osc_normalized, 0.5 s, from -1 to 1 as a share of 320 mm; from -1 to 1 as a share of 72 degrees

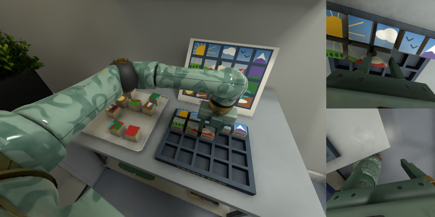R 350 -291 79, 0 0 -100, 0 -100 0, 110. L 521 31 51, 0 0 -100, 17 -99 0, 49. Base. Head 30 45. Camera 193 41 449, 61 35 -71, 50 -87 0

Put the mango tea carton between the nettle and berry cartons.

[0.000, 0.000, 0.000, 0.000, 0.000, 0.000, -1.00, 0.007, 0.066, 0.132, 0.000, 0.000, 0.000, -0.12, 0.000, 0.000, 0.000, 0.000, 0.000]
